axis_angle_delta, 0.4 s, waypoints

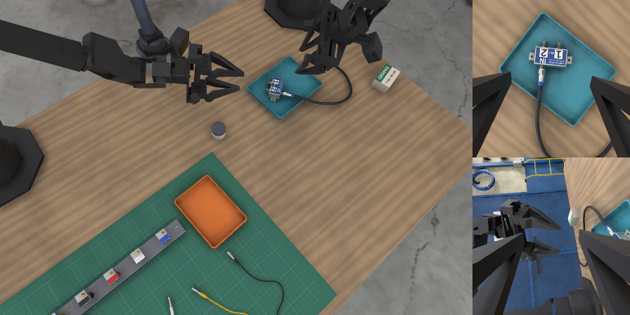R 276 60 163, 55 83 -13, -7 -11 -99, 46. L 304 233 138, -30 -24 -92, -64 76 1, 66. Camera 594 -209 701, -30 28 -91, 60 80 5

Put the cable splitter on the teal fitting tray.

done
